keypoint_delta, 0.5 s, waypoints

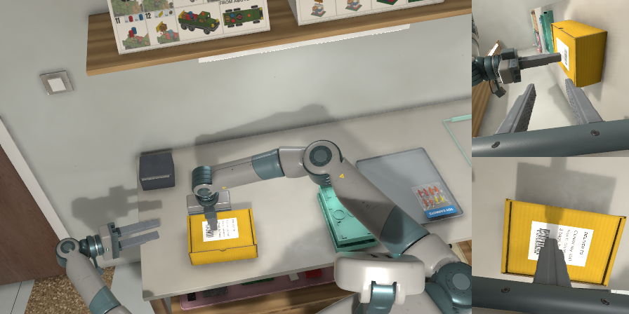R -173 1369 914, -1 100 8, 100 0 9, 0. L -347 1306 866, 90 20 40, -20 98 -2, 54. Base. Camera 1473, -6 75 66, 100 7 0

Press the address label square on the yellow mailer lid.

R482518497501499501501499501 L500500500500506500502494500 B500500500
